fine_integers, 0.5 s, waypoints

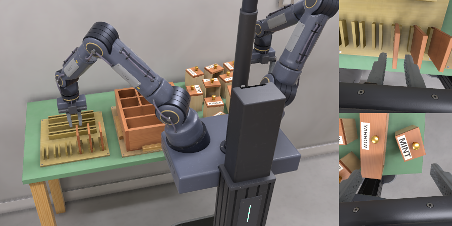R 320 -256 245, 0 0 -100, 1 -100 0, 110. L 311 549 143, 0 0 -100, -1 -100 0, 28. Base. Camera -1039 509 1147, 78 -21 -59, -26 -97 0
31967,-25595,24502,31395,134,-43,11000,31137,54925,14266,31382,-194,-11,2762,0,0,0

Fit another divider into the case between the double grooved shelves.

31965,-25595,24504,31399,133,-45,11000,31111,54819,8705,31378,-203,-9,2762,7,1,0
